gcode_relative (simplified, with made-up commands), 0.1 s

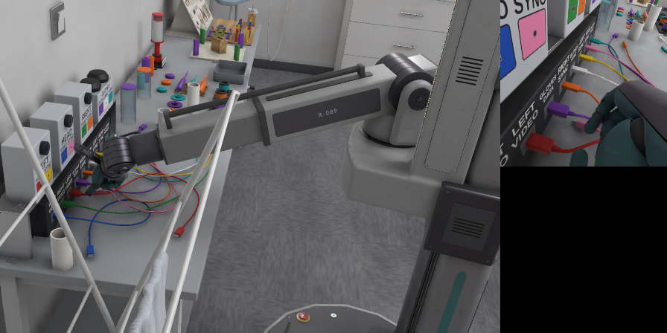R 754 232 57, 46 11 -88, 17 -99 -3, 6, tips 18 30 104, 18 66 105, 6 35 84, -9 32 78, -19 32 70. Base. Camera 51 1366 874, 22 -85 -48, -95 -30 10

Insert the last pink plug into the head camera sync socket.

G91 G1 X-9.1 Y-6.1 Z-0.8 A-0.4 B1.1 C-3.4 S6.1
